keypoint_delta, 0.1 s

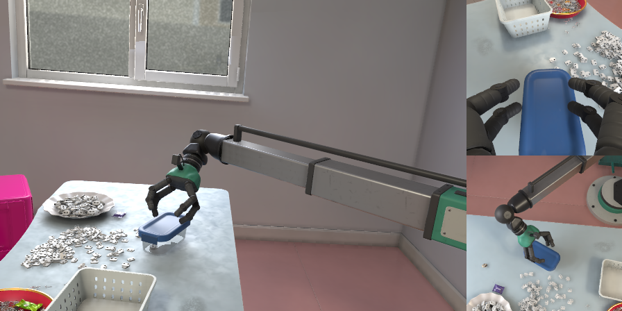R -140 457 1075, -30 65 -70, -92 1 40, 63, tips 18 -39 141, 18 39 141, -18 41 141, -18 -41 141. Camera 553, 2 26 97, 100 -8 0

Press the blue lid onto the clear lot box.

R500487500500501500500500500t500500500i500500500m500499500r500501500
